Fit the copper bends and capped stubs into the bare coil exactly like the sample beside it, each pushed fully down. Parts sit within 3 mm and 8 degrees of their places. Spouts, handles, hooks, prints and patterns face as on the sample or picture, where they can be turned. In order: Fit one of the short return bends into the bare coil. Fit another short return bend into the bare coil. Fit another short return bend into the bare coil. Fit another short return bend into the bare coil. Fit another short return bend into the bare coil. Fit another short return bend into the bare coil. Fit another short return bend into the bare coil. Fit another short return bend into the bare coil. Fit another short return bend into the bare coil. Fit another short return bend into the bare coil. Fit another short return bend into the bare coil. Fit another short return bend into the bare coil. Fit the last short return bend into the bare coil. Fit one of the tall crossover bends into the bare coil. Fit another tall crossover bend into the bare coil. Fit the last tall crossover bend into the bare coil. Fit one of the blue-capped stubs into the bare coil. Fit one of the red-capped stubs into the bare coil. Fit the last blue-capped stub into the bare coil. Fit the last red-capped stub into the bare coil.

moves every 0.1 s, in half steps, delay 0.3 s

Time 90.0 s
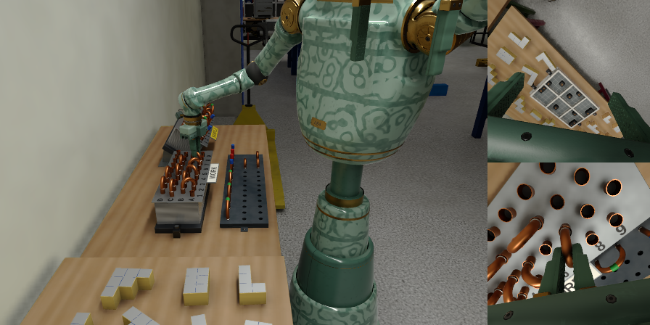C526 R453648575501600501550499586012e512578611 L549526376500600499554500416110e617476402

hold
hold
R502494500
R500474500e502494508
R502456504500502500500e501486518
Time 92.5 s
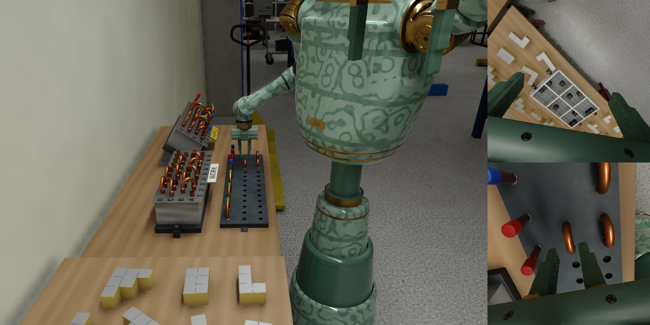C526 R500670619500600500600500500027e560576622 L548525376500600499554500416110e617476402

hold
R500516502500500500496
R498534502500500500492
R500532500e491520481
R500522500
hold
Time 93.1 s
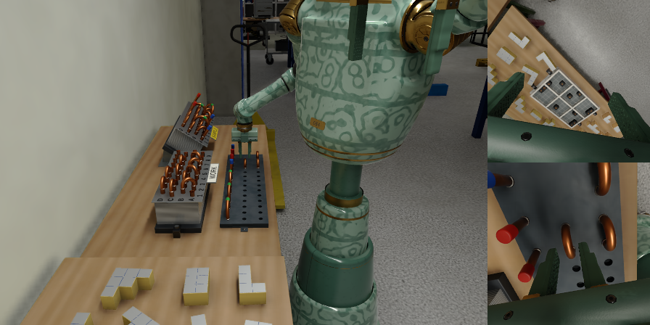C526 R500673619500600500600500499019e559577621 L548525376500600499554500416110e617476402

R500502500
R500500500
R500500500500500500481
hold
hold
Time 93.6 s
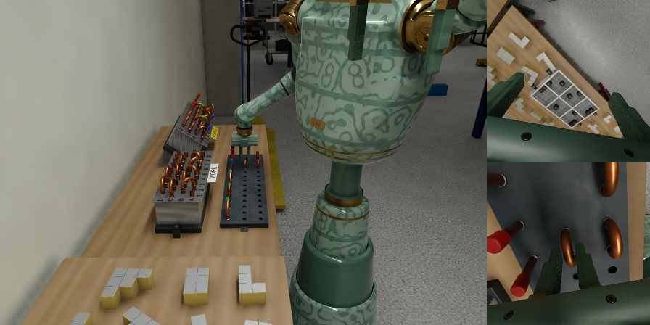C526 R500677619500600500600500500019e558580618 L548525376500600499554500416110e617476402

hold
R500496500
R500476500
R498454500
R488436493
R477426487
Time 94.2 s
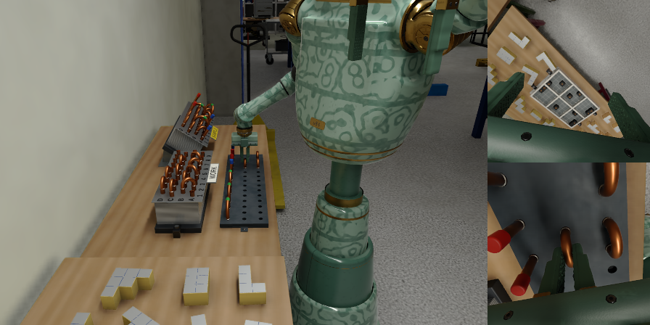C526 R500676619500600500600500500012e558580618 L548525376500600499554500416110e617476402

R461422480e487478523
R448422473e471484520
R436428466
R428436462
R422448459
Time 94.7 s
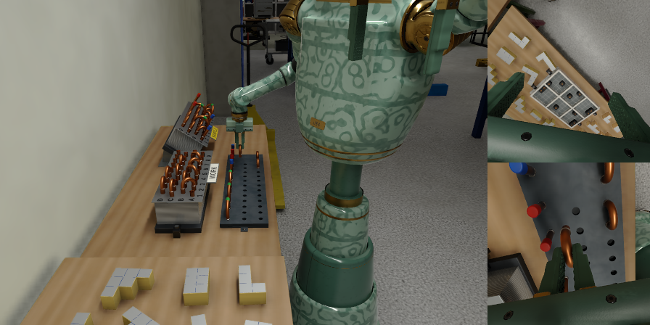C526 R493657615500600500600500500012e559573625 L548525376500600499554500416110e617476402

R416456457
R415466455e412504491
R413472453e413508481
R411480452e412508473
R411486452e414508465
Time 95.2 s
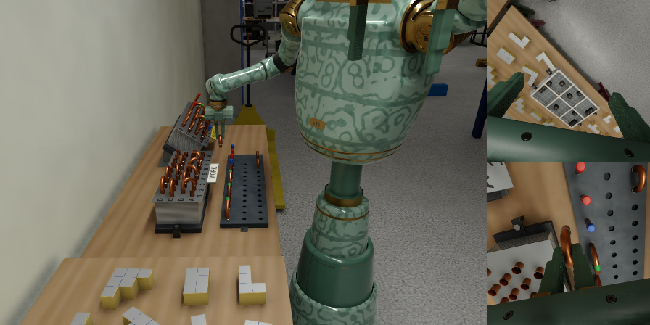C526 R472643604501600501600499500012e540570629 L548525376500600499554499416110e617476402

R411492452e417512453
R413498453e421516443
R417506453e430518434
R426512457
R442516466
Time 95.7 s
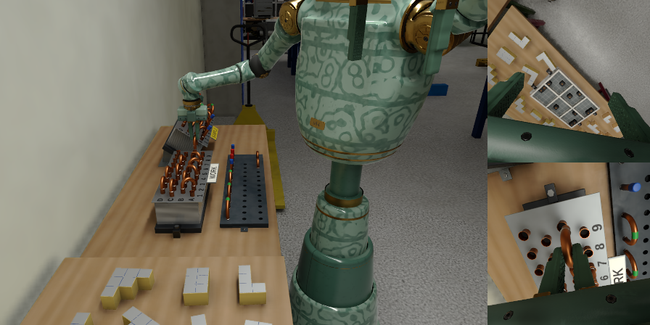C526 R448639591501600501600499500012e516573620 L548525376500600499554499416110e617476402

R461518478
R481512487
hold
hold
hold
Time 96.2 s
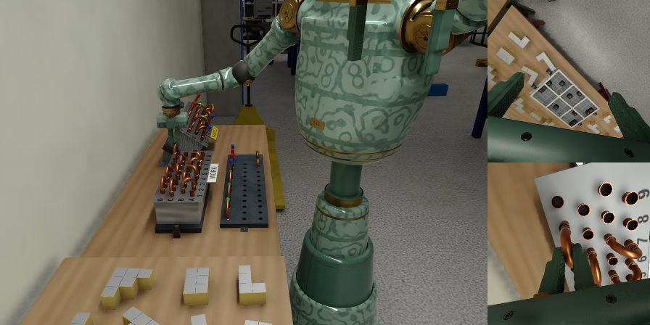C526 R431643583501600501600499500012e500576603 L548526376500600499554499416110e617476402

hold
R500500500
R500504500
R500510502498500502500
R500516502
R502516500500498502500
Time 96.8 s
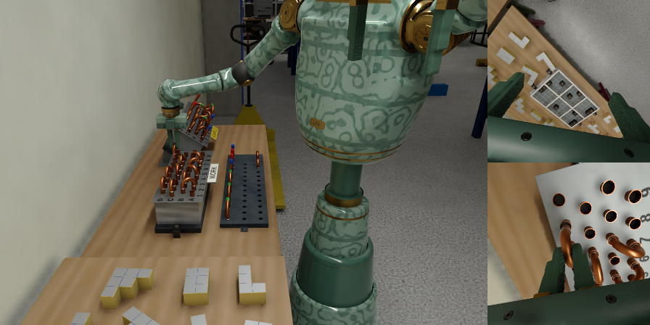C526 R431643582500600500600500500012e499576602 L548525376500600499554500416110e617476402

R502516500
R500518500
R502524500
R504528502
R504530502
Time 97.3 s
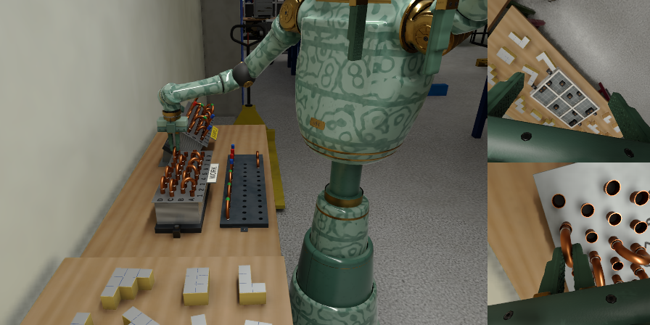C526 R431647583499600500600501500012e500578601 L548525376500600499554500416110e617476402

hold
R504530502
hold
hold
R504516502
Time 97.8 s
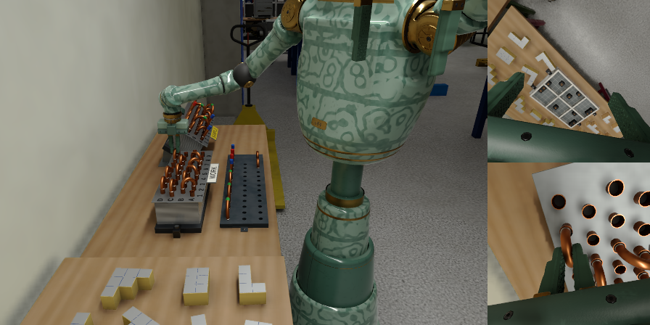C526 R431648582498600500600502500012e499578600 L549526376499600499554500416110e617476402

R502506502500500498510
R500504500500500498509
hold
hold
R502492500
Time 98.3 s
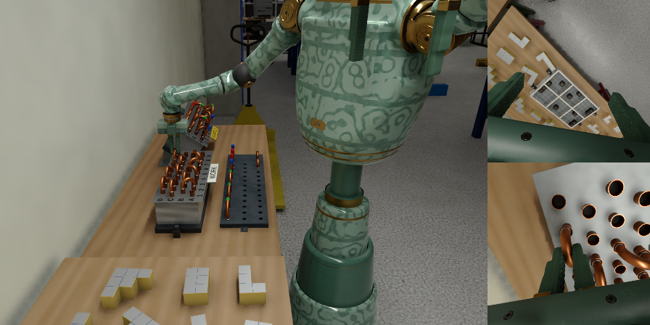C526 R431648582499600500600501500012e500578601 L548526376500600499554500416110e617476402

R502474500
R506458504
R531460516
R560472528500502500506e550492561
R584490537e568492568
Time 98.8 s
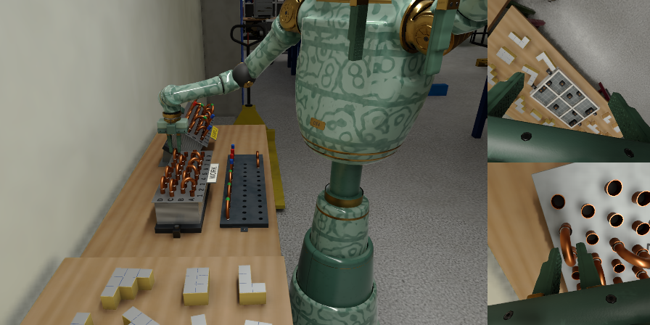C526 R431647582499600500600501500021e500577602 L548525376500600499554500416110e617476402

R598502542498500498500e580486569
R601512544e584484561
R599516544500500498500e587486551
R599520544e590490540
R599524544e592490530
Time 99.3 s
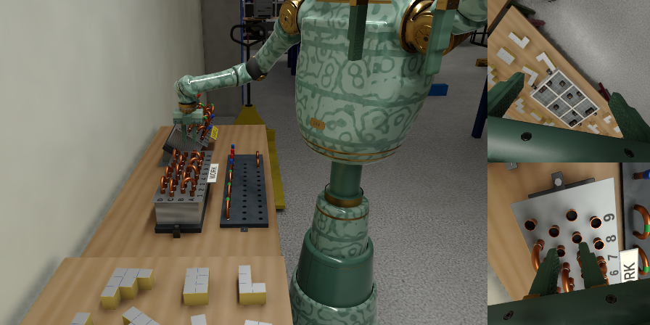C526 R448641590499600500600501500027e515574618 L548525376500600499554500416110e617476402

R597528544e593492520
R598530542e593492512
R596534542e590492506
R594538542e586490499
R592542540e579492491
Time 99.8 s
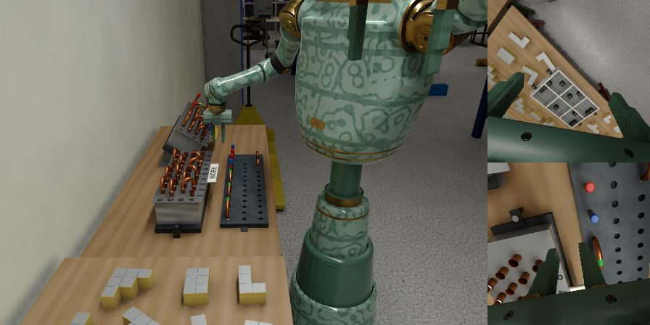C526 R475647602499600500600501500027e540571628 L548525376500600499554500416110e617476402

R590548538502500498500e573494486
R580554535e557500483
R570558530e545504481
R555556523
R535546514
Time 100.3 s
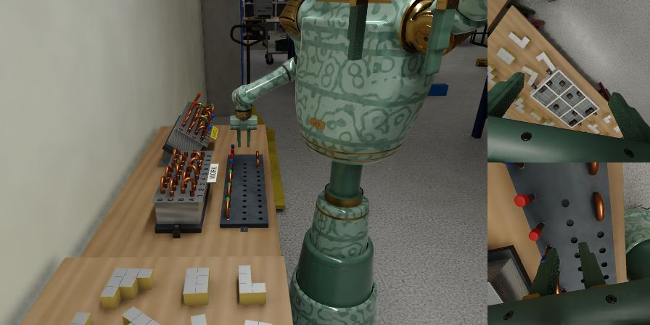C526 R501658613500600500600500500027e563569627 L548525376500600499554500416110e617476402

R518526507
hold
R500500500
hold
R500502500500500500496
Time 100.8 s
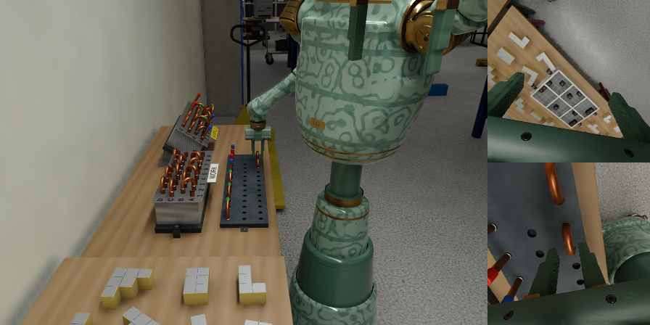C526 R514670619500600500600500500027e570571623 L548525376500600499554500416110e617476402

R500516500
R500530500500500500496
R500530500
R500522498
R500512500
hold
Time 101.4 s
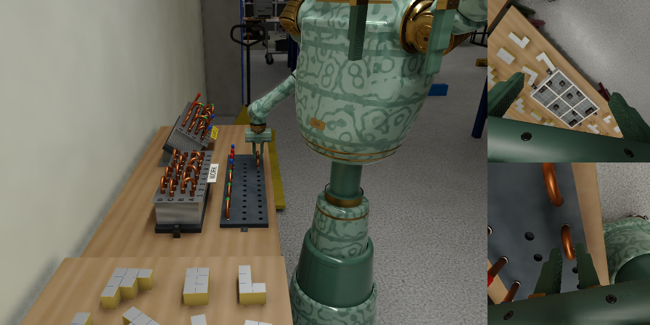C526 R514674619500600500600500500019e569573622 L548525376500600499554500416110e617476402

hold
R500498500500500500481
hold
hold
hold
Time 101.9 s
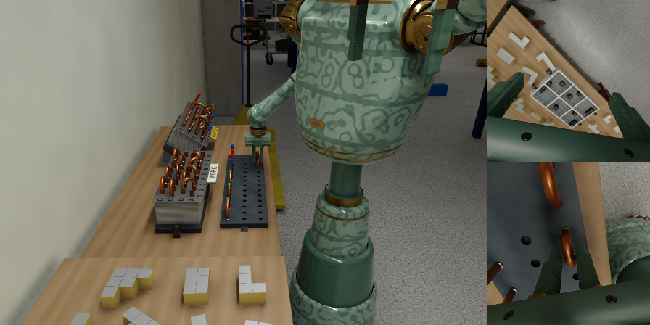C526 R514677618500600500600500500019e568575621 L548525376500600499554500416110e617476402

R500496500
R500476500
R498454500e515478513
R484438493e509476517
R469432486
R449430479
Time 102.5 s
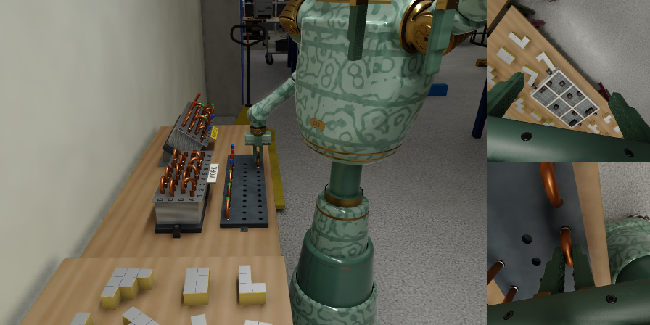C526 R514675618500600500600500500012e569573622 L548525376500600499554500416110e617476402

R435432474
R426438469
R418446465e433504514
R414454463e425510507
R414460465
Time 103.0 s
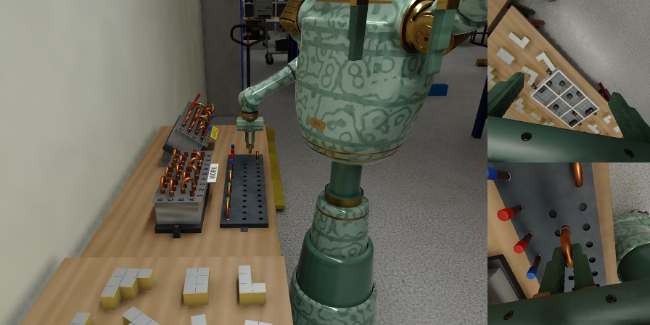C526 R503657614500600500600500500012e565567628 L548525376500600499554499416110e617476402

R410466462
R408472462
R408476462e411508484
R408480460e411510477
R408486458e412510469
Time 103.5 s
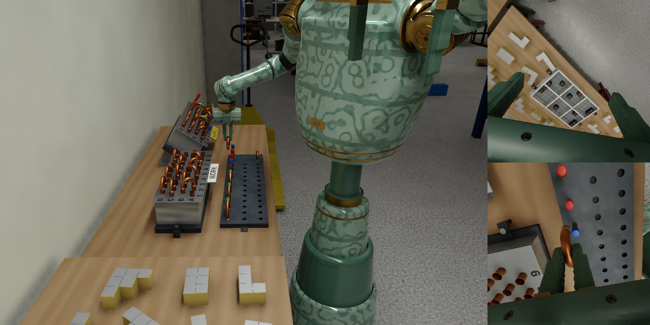C526 R480645604500600501600500500012e543568630 L548525376500600499554500416110e617476402

R408490460e416512459
R412496463e425516451
R420504465498500502500e435520446
R438510472
R459512481
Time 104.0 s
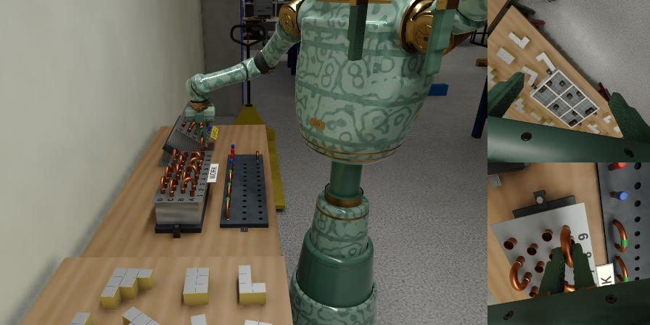C526 R455641594501600501600499500012e518571623 L548525376500600499554499416110e617476402

R481510489
hold
hold
hold
R500506500
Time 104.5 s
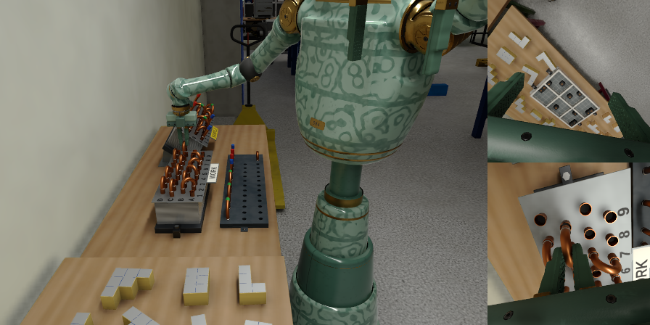C526 R440643587500600500600500500012e506575612 L548525376500600499554499416110e617476402

R500512500
R502514500
R502514500
R502518500
R500520502
